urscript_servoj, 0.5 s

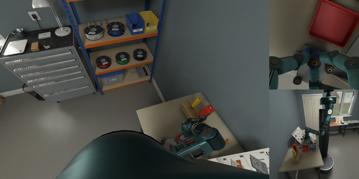R joints 81 9 112 40 -104 120, 202 -333 151, 0 0 -100, -100 9 0, 20, tips 0 -18 152, 16 9 152, -15 9 152. Torso joints 828. Base. Camera 100 -17 861, 55 -13 -82, -23 -97 0
servoj([1.4135, 0.1519, 1.9497, 0.6975, -1.8237, 2.0956])
rq_move(221)
set_thumb([0.000, -0.018, 0.152])
set_index([0.016, 0.009, 0.152])
set_middle([-0.015, 0.009, 0.152])
set_torso([0.828])
set_base([0.000, 0.000, 0.0000])

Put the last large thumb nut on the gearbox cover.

servoj([1.3852, 0.0588, 2.0084, 0.7528, -1.9232, 1.9269])
rq_move(247)
set_thumb([0.000, -0.010, 0.149])
set_index([0.006, 0.003, 0.147])
set_middle([-0.004, 0.002, 0.147])
set_base([0.000, 0.000, 0.0002])
